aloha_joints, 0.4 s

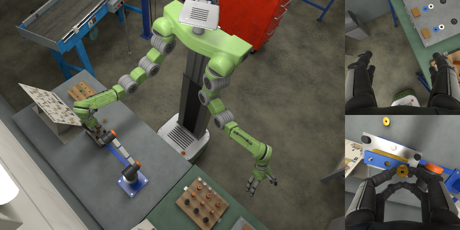R joints 4 44 20 43 128 137 14, 668 -239 188, 0 0 -100, -33 94 0, 21, tips 18 -18 146, 18 19 146, -18 6 142, -18 -6 142. L joints 70 -6 74 55 37 -113 121, 269 719 261, 17 47 -87, 91 -42 -5, 126, tips 18 74 147, 18 -74 147, -18 -74 147, -18 74 147. Torso joints 757. Base. Camera 845 541 1505, -39 -32 -86, -68 73 4
[1.227, -0.111, 1.295, 0.953, 0.647, -1.970, 2.118, 1.00, 0.018, 0.074, 0.147, 0.018, -0.074, 0.147, -0.018, -0.074, 0.147, -0.018, 0.074, 0.147, 0.072, 0.773, 0.354, 0.751, 2.238, 2.394, 0.253, 0.16, 0.018, -0.018, 0.146, 0.018, 0.019, 0.146, -0.018, 0.006, 0.142, -0.018, -0.006, 0.142, 0.757, 0.000, 0.000, 0.000]

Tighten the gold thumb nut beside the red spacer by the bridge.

[1.227, -0.111, 1.294, 0.953, 0.647, -1.970, 2.118, 1.00, 0.018, 0.074, 0.147, 0.018, -0.074, 0.147, -0.018, -0.074, 0.147, -0.018, 0.074, 0.147, 0.097, 0.818, 0.234, 0.851, 2.200, 2.444, 1.088, 0.05, 0.018, -0.004, 0.140, 0.018, -0.001, 0.138, -0.018, -0.001, 0.139, -0.018, 0.001, 0.139, 0.757, 0.000, 0.000, 0.000]
